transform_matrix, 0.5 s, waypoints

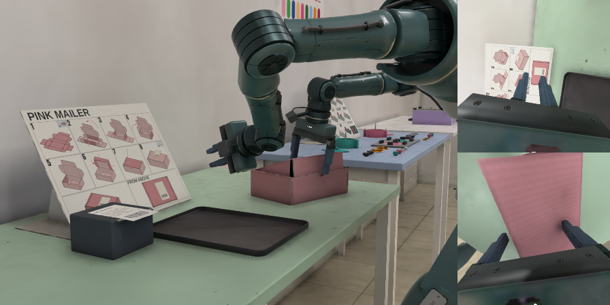R 469 -26 95, 19 -1 -98, 98 -9 19, 109. L 509 302 144, 93 -9 -35, -35 3 -94, 22. Base. Camera -392 1144 326, 70 -70 -14, -70 -71 -1
right matrix: 0.089 0.978 0.187 0.469 0.996 -0.090 -0.007 -0.026 0.010 0.187 -0.982 0.095; gripper: 0.109
left matrix: -0.094 -0.347 0.933 0.509 -0.996 0.031 -0.088 0.302 0.002 -0.938 -0.348 0.144; gripper: 0.022
base: 0.000 0.000 0.000

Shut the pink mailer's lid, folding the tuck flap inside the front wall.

right matrix: 0.089 0.993 0.072 0.466 0.996 -0.089 -0.002 -0.026 0.004 0.072 -0.997 0.077; gripper: 0.110
left matrix: -0.093 -0.348 0.933 0.510 -0.996 0.031 -0.088 0.302 0.002 -0.937 -0.349 0.143
